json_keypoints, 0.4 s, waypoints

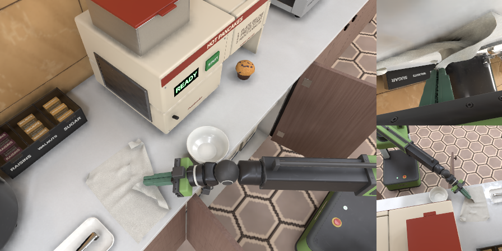R 840 657 57, 73 60 -33, -64 77 0, 2. Camera 503 858 953, 36 -42 -84, -75 -66 1
{"arm": {"points": [752.8, 584.7, 97.5, 847.1, 648.2, 57.3, 833.3, 664.9, 57.2]}}

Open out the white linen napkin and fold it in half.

{"arm": {"points": [719.4, 580.0, 107.0, 832.1, 608.5, 75.6, 825.5, 627.4, 75.6]}}
